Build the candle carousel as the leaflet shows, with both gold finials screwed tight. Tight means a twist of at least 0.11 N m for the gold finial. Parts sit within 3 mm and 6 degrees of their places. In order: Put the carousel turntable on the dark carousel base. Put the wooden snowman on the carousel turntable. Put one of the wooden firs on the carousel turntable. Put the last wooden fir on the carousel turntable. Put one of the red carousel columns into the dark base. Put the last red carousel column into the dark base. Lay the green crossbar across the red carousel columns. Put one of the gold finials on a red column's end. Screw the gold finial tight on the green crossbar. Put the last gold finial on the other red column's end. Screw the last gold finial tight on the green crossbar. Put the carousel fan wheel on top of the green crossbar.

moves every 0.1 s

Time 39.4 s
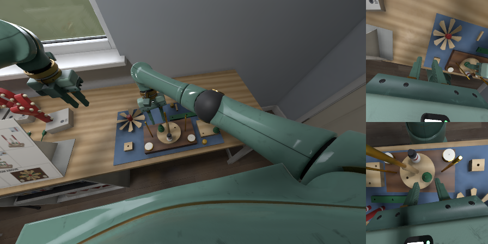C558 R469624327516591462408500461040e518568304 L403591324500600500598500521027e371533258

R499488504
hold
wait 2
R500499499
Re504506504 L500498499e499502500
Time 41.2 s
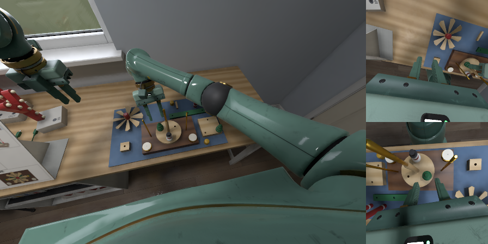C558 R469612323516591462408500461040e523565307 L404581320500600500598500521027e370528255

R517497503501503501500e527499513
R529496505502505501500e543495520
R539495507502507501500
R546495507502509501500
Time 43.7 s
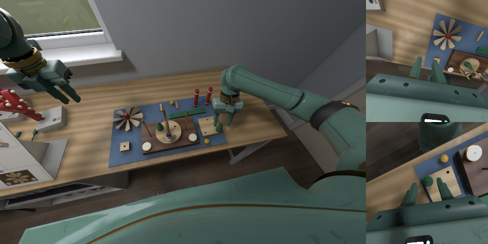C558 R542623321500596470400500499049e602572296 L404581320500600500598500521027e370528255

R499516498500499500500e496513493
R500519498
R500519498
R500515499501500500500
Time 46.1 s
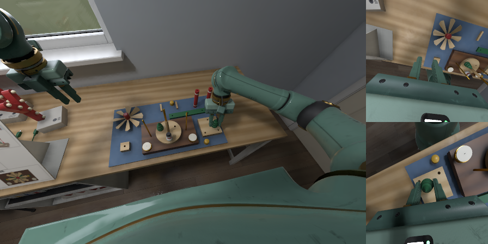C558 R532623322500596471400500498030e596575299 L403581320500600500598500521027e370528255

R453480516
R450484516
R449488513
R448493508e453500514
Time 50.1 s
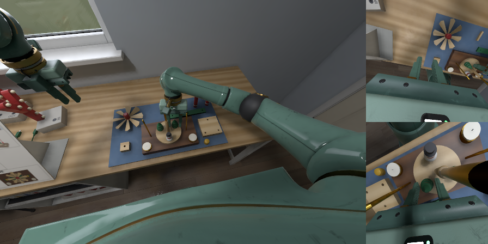C558 R488624322500596471400499499039e555577310 L404581320500600500598500521027e370528255

R500479506
R501476508
R503474510501503500500
R506475513502507500500
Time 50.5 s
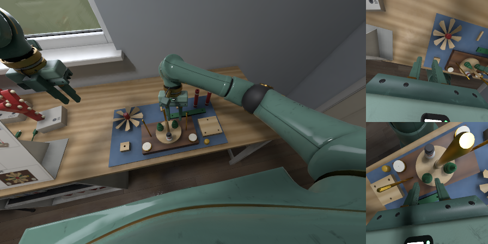C558 R489615325499596471400499501039e556570313 L404581320500600500598500521027e370528255

R511476518503512499500e512486506
R517477522504515499500
R521478525505517499500
R524481526506517499500
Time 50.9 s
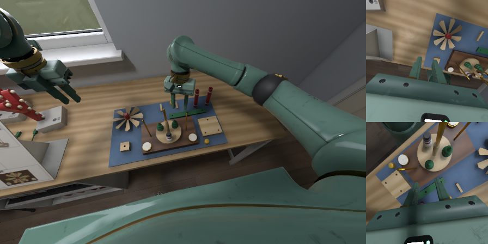C558 R495605334495597478402500521039e563564316 L404581320500600500598500521027e370528255

R526484526505517498500
R528486526505517498500
R528489525505516498500
R529491526505516498500
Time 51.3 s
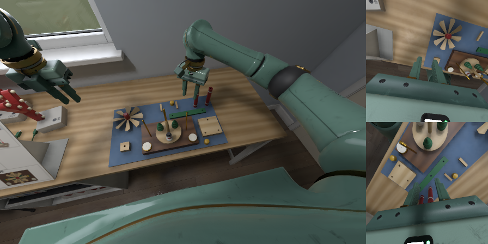C558 R506599345493599487411499545039e572559317 L404581320500600500598500521027e370528255

R530494526504516497500
R531496525504517496500
R532500524504517496500
R532503524505517496500
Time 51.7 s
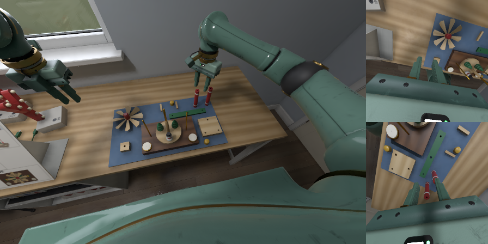C558 R519598356495600494424500565039e579556316 L404581320500600500598500521027e370528255

R532507523504516496500
R529510520504515496500
R521513514503512497500e505508496
R513514507502508498500
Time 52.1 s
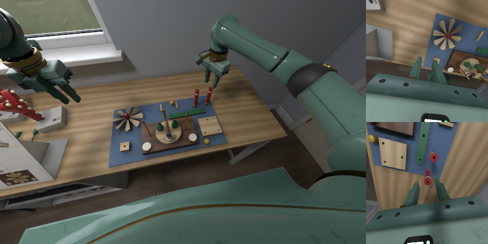C558 R531602365499600500440500580039e583557314 L404581320500600500598500521027e370528255

R506512503501504499500
R502508501
R500504500
hold
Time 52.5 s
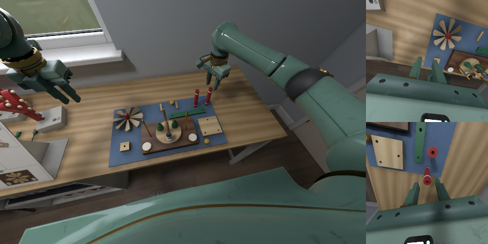C558 R533606366500600501443500582039e583559313 L404581320500600500598500521027e370528255

hold
hold
hold
R499507499500501500503
R499515499
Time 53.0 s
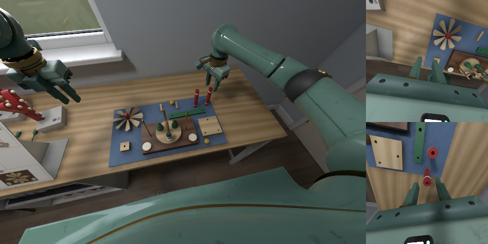C558 R532608365500600501444500583043e583560313 L404581320500600500598500521027e370528255

R499520500
R500519500501500500500
R500515499
R500509499
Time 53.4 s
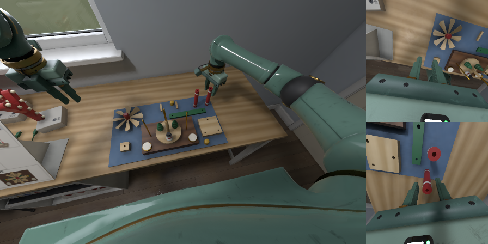C558 R532615366500600501444499583042e582564312 L404581320500600500598500521027e370528255

R500504499
hold
hold
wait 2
R500500500500500500460
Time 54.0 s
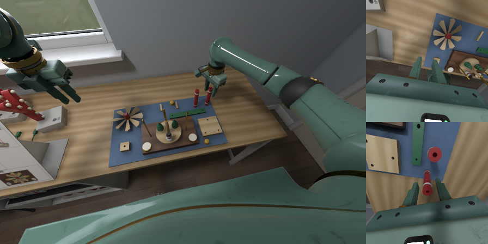C558 R532616365500600501444499583042e582564312 L404581320500600500598500521027e370528255

R500500500500500500460
R500499500500500500475
hold
hold
hold
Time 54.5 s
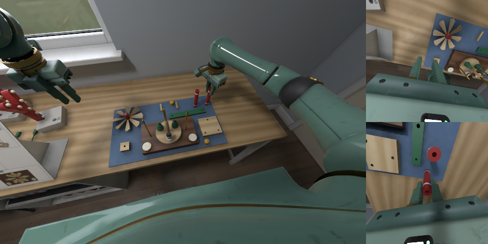C558 R532616366500600501444499583020e582564312 L404581320500600500598500521027e370528255

R500491499
R500482499
R500473498
R498467495
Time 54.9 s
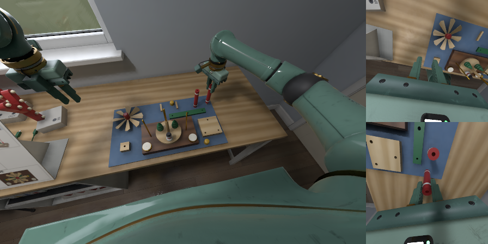C558 R532610365500600501444499583020e583561313 L404581320500600500598500521027e370528255

R493461488
R488458480
R483458472
R480461467
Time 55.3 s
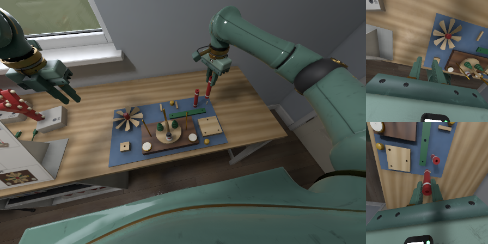C558 R528593358500600502444498583020e585552315 L404581320500600500598500521027e370528255

R477463462
R476466460499499500500
R475468459
R474470459
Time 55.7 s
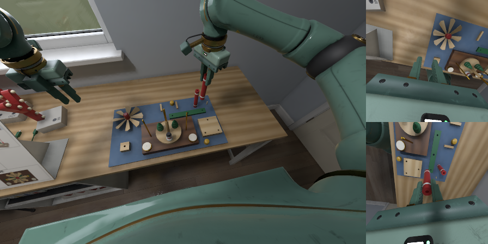C558 R518579342500600503443498582020e584540317 L404581320500600500598500521027e370528255

R472472458
R471476459
R473483464
R477491470
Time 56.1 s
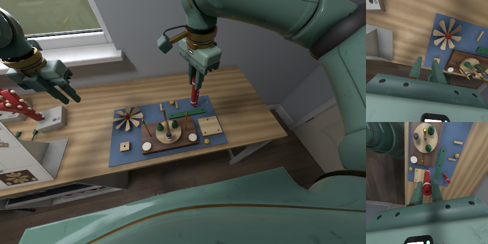C558 R506569325500600503443498582020e577529319 L404581320500600500598500521027e370528255

R483497479499500500500e485496503
R490501488e490501502
R495505494e494507502
R499508498e498507501
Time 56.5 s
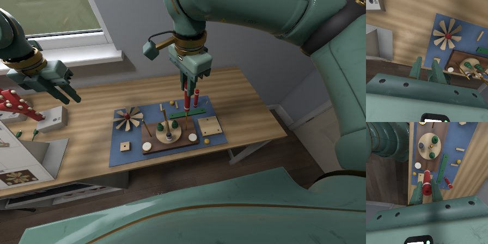C558 R501569319500600502443499582020e572529320 L404581320500600500598500521027e370528256

hold
hold
R500500499
hold
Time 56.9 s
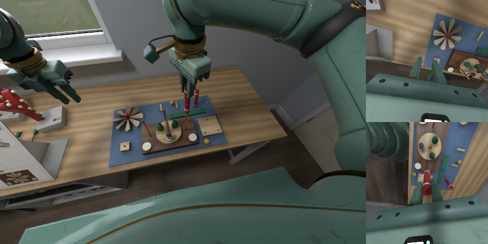C558 R501571319500600502443499582020e572530320 L403581320500600500598500521027e370528255

hold
hold
R501503499
R501506499499500500500
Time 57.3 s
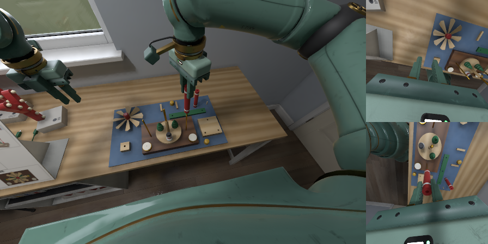C558 R501572319500600502443499582020e572531320 L404581320500600500598500521027e370528255

R500507499
R500506500
R500505499
R500504499
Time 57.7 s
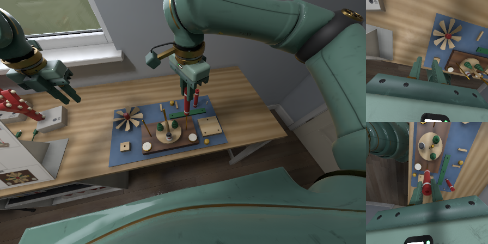C558 R501575319500600501443500582020e572533320 L404581320500600500598500521027e370528255

hold
hold
hold
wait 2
R500507500
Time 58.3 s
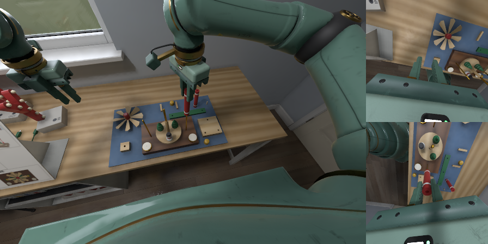C558 R501575319500600501443500582020e572533320 L404581320500600500598500521027e370528255

R500515500
R501523499
R501527499
R500531499
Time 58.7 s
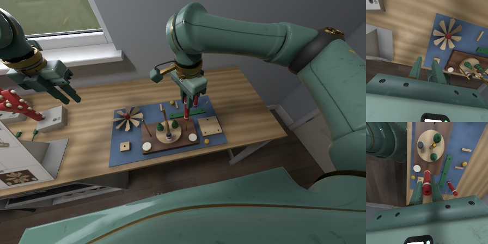C558 R501586319500600501443500582020e573540320 L404581320500600500598500521027e370528255

R500530500e501528497
R500530500
R500530500
R500530499
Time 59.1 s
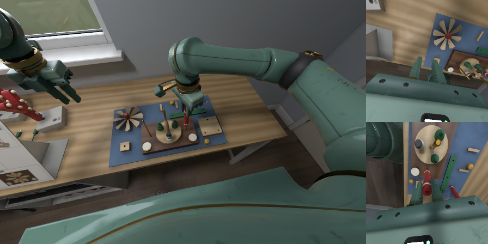C558 R501599320500600500443500582020e573551318 L404581320500600500598500521027e370528255

R501529499
R501524499
R500518500
R500512500
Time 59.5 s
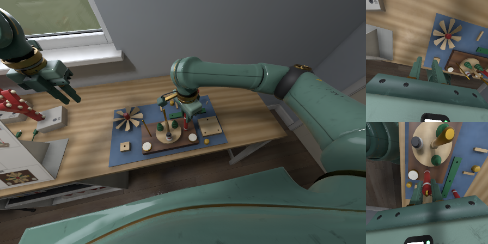C558 R501608320500600500443500582020e573559316 L403581320500600500598500521027e370528255

R500507499
R500503499
hold
hold
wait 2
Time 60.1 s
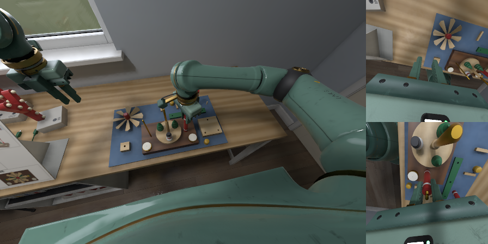C558 R501610320500600501443500582020e573560316 L404581320500600500598500521027e370528255

R501500500500500500516
hold
hold
hold
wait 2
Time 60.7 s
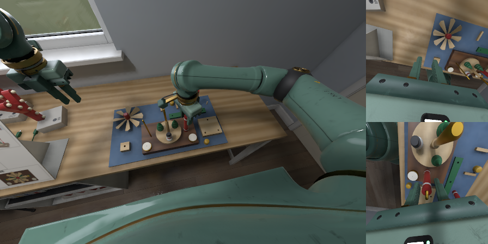C558 R501610320500600500443500582036e573560316 L404581320500600500598500521027e370528255

R500493499500500500506
R500486499
R500479500
R500474500e499485505
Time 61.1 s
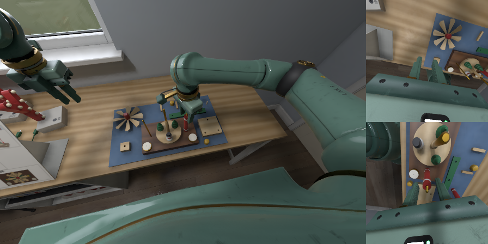C558 R501603320500600501443499582042e573557317 L404581320500600500598500521027e370528255

R500473500
R500476502
R504481509
R508486518
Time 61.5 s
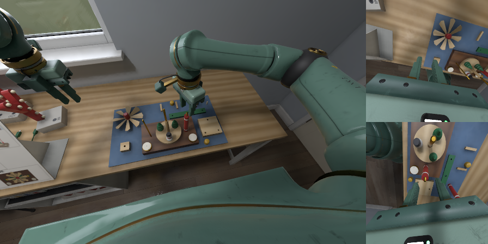C558 R502594322500600501443500582042e574550319 L404581320500600500598500521027e370528255

R512488530500501500500
R514489541500503501500
R514494547500508501500
R513502547501513500500
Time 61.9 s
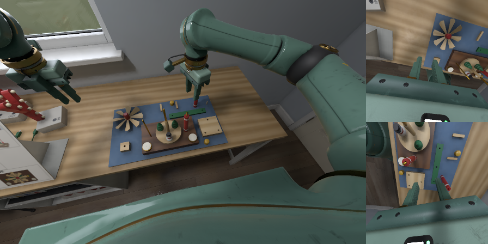C558 R507591337499600500448500585042e577547318 L404581320500600500598500521027e370528255

R513511547501512500500
R513518545501509500500
R512523538501505500500
R511525531e492520497
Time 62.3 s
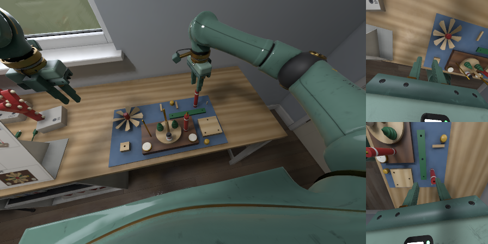C558 R513598357500600500460500592042e574551318 L404581320500600500598500521027e370528255

R509522521502501500500
R506518512
R503513505
R500509501
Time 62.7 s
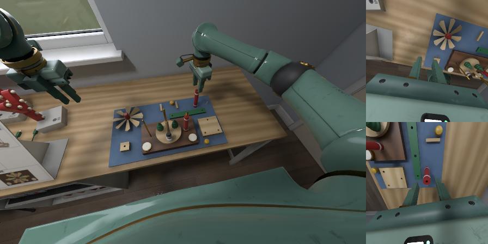C558 R515605362500600501461499592042e572557317 L404581320500600500598500521027e370528255

hold
R500501499
hold
hold
hold
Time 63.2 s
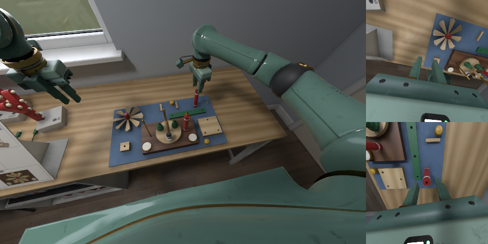C558 R515606362499600501461499592042e572558317 L404581320500600500598500521027e370528255

R501508499500500499500
R501516499
R501520499
R500519500
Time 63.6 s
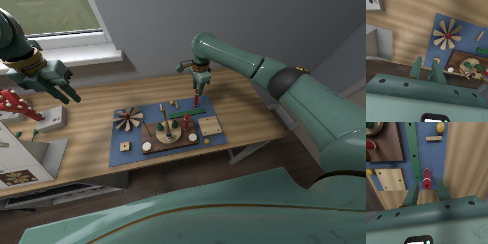C558 R515612362500600501461499592042e572561316 L404581320500600500598500521027e370528255

R500515499
R500509499
hold
hold
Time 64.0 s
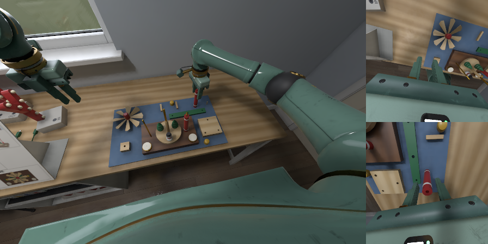C558 R515617362500600501461499592042e571563315 L404581320500600500598500521027e370528255

R500499500
hold
hold
R500499499500500500460
R500499499500499500460
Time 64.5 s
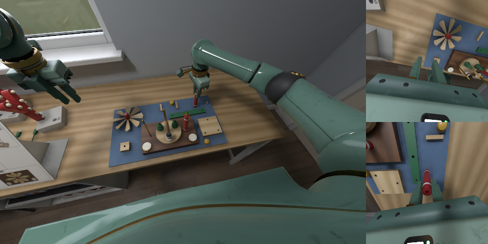C558 R515617362500600501461499592022e571563315 L404581320500600500598500521027e370528255

R501500500500499500479
R501500500500500500500
hold
hold
R500492500
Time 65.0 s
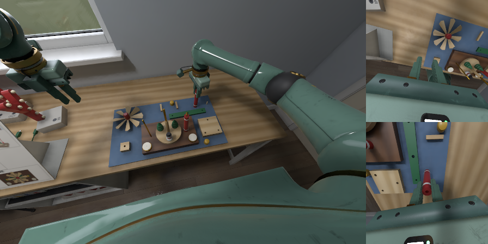C558 R515617362500600501460499592020e571563315 L404581320500600500598500521027e370528255

R500484499
R498478498
R496477495
R489472489
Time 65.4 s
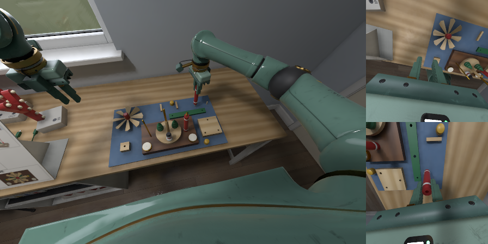C558 R514609361500600501460499592020e572559317 L404581320500600500598500521027e370528255

R482469483
R475467478
R470465474
R468467471
